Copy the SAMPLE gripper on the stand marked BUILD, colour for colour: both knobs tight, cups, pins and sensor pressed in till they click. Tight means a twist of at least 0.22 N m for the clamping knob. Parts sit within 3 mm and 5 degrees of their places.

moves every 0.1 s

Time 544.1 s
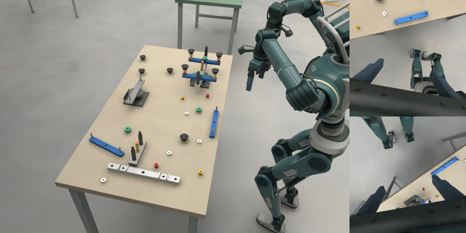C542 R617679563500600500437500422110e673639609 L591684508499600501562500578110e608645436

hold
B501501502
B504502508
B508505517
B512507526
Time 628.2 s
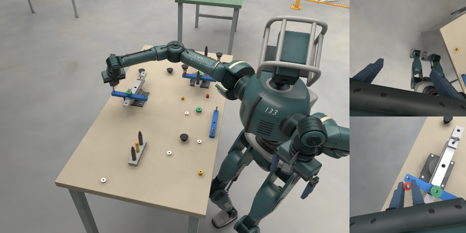C542 R422726563481586546592500539017e503675561 L589684379499600500447500585110e663643371

R497503508
R493506515499500500500
R493508515
R496508509
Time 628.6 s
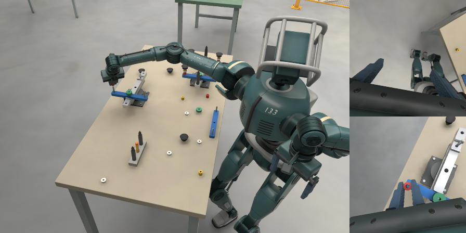C542 R419728568481587545592500539017e503677560 L589684379499600500447500585110e663643371

R498507503
R500508501
R500509500499500500500
R500510500
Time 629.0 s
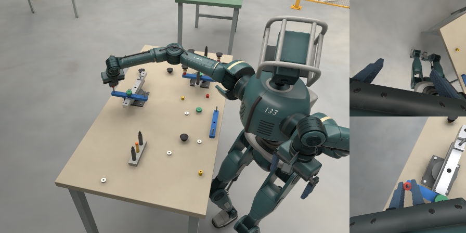C542 R419732569481587545592501539017e503678560 L589684379499600500447500585110e663643371

R500514500
R500518500
R500520500
R500519499
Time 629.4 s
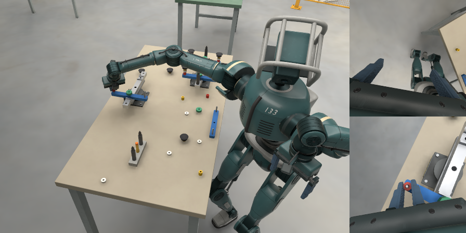C542 R419739569481587545592500539017e502681560 L589684379499600500447500585110e663643371

R500512499
hold
hold
hold
R500501500500500500529
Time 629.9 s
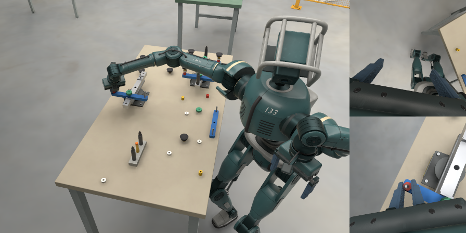C542 R419741569481587545592500539017e502682560 L589684379499600500447500585110e663643371

hold
hold
hold
R500500500
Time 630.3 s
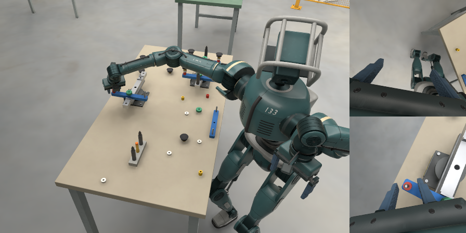C542 R419741569481587545592501539046e502682560 L589684379499600500447500585110e663643371

hold
R500492498500499500500
R500477494500498500500e502488501
R500469486500495500500
